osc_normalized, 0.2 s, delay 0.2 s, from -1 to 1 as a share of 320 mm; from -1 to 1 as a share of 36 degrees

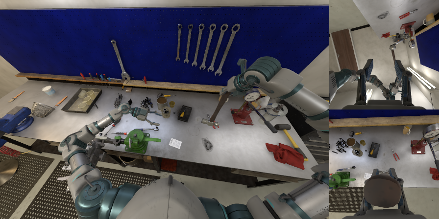R 516 -275 571, 53 3 -85, 3 -100 -1, 29. L 451 69 365, 1 -93 -37, 97 -9 24, 57. Base. Head 8 50. Camera 63 -42 948, 63 12 -77, 15 -99 -3

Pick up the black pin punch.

[0.000, 0.000, 0.000, 0.000, 0.000, 0.000, 0.99, 0.024, 0.055, -0.062, 0.163, -0.326, -0.161, -0.17, 0.000, 0.000, 0.000, 0.000, 0.000]
